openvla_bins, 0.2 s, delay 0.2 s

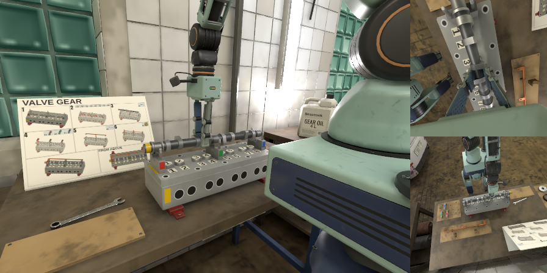R -11 7 628, -4 96 26, -53 -24 81, 25. Base. Camera 1159, 2 -96 -27

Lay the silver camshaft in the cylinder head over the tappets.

128 132 129 128 128 128 1 128 128 128
